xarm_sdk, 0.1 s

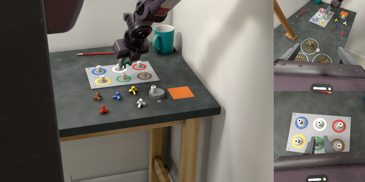R 540 -329 64, 53 10 -84, 19 -98 0, 24. L 402 82 205, 35 -72 -60, -91 -42 -2, 110. Camera -745 -58 708, 84 -20 -50, -24 -97 -1
right.set_servo_cartesian([539.9, -328.9, 64.5, -179.8, -33.0, 10.6])
right.set_gripper_position(182)
left.set_servo_cartesian([401.9, 81.8, 205.1, -177.7, -52.8, -66.8])
left.set_gripper_position(850)

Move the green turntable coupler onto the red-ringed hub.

right.set_servo_cartesian([551.4, -339.2, 64.5, -179.8, -32.9, 2.5])
right.set_gripper_position(10)
left.set_servo_cartesian([402.1, 81.8, 205.0, -177.6, -52.8, -66.9])
